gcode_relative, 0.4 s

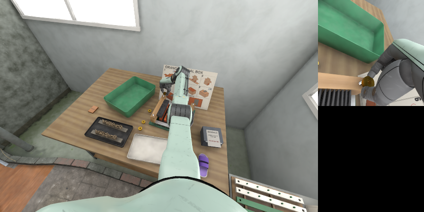R 783 346 140, 0 0 -100, 35 94 0, 11, tips 20 35 148, 21 77 150, 8 54 75, -13 52 67. Base. Head 28 48. Camera 100 37 813, 59 31 -74, 47 -88 0

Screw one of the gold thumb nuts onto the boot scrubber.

G91 G1 X-3.1 Y7.7 Z-6.6 A-0.3 B-0.6 C0.1 S0.0
